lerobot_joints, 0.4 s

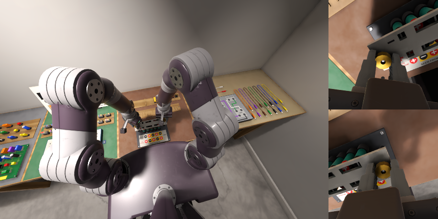R joints -22 14 26 122 0 19 32, 322 -82 97, -1 0 -100, -18 -98 1, 25. L joints -19 11 29 122 -1 19 -19, 319 103 96, -1 0 -100, -62 -78 0, 25. Torso joints 738. Base. Camera 7 -13 749, 51 -12 -85, -22 -98 0
{"right_j1.pos": -21.9, "right_j2.pos": 13.6, "right_j3.pos": 26.1, "right_j4.pos": 121.7, "right_j5.pos": 0.4, "right_j6.pos": 19.4, "right_j7.pos": 32.1, "right_grip.pos": 26, "left_j1.pos": -18.8, "left_j2.pos": 10.8, "left_j3.pos": 29.2, "left_j4.pos": 122.0, "left_j5.pos": -0.5, "left_j6.pos": 18.6, "left_j7.pos": -19.3, "left_grip.pos": 26, "t1.pos": 737.9, "forward.pos": 0.0, "left.pos": 0.0, "turn_left.pos": 0.0}

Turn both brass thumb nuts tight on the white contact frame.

{"right_j1.pos": -21.9, "right_j2.pos": 14.8, "right_j3.pos": 24.3, "right_j4.pos": 123.0, "right_j5.pos": -0.1, "right_j6.pos": 18.1, "right_j7.pos": 83.7, "right_grip.pos": 22, "left_j1.pos": -18.6, "left_j2.pos": 9.5, "left_j3.pos": 31.8, "left_j4.pos": 120.3, "left_j5.pos": 0.6, "left_j6.pos": 18.5, "left_j7.pos": -71.6, "left_grip.pos": 22, "t1.pos": 739.7, "forward.pos": 0.0, "left.pos": 0.0, "turn_left.pos": 0.0}
